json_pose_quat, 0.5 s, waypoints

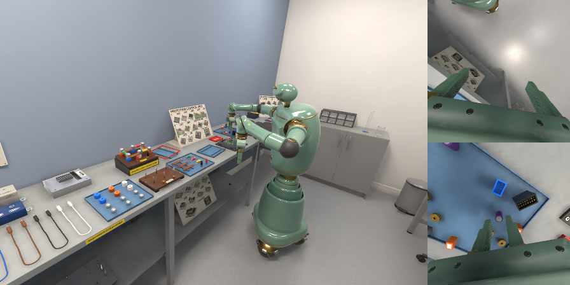R 476 -450 53, 0 0 -100, -24 97 0, 27. L 433 331 123, 1 0 -100, -1 100 0, 110. Base. Camera 535 1407 627, 4 -93 -37, -100 -7 7
{"right": {"position": [0.476, -0.450, 0.053], "rotation": [0.001, -0.120, 0.993, -0.001], "gripper": 0.027}, "left": {"position": [0.433, 0.331, 0.123], "rotation": [0.003, -0.003, 1.000, -0.001], "gripper": 0.110}, "base": [0.000, 0.000, 0.000]}

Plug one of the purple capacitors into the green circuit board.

{"right": {"position": [0.476, -0.449, 0.027], "rotation": [0.002, -0.124, 0.992, 0.003]}}
